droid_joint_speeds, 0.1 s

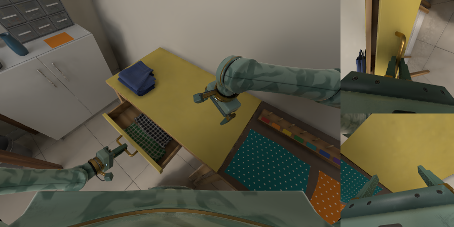R joints 84 44 -86 124 104 -113 0, 432 -172 894, 17 -7 -98, 88 45 12, 108. L joints 43 63 -109 104 79 45 -143, 345 226 691, 69 -58 -44, -33 29 -90, 11. Torso joints 286. Base. Head 0 58. Camera 156 1 1307, 53 0 -85, 0 -100 0

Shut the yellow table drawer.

[0.00, 0.00, 0.00, 0.00, 0.00, 0.00, 0.00, 0.02, 0.07, -0.17, 0.11, -0.04, 0.32, -0.16, -0.15, 1.00, 0.000, 0.000, 0.000, 0.00, 0.00, 0.00]
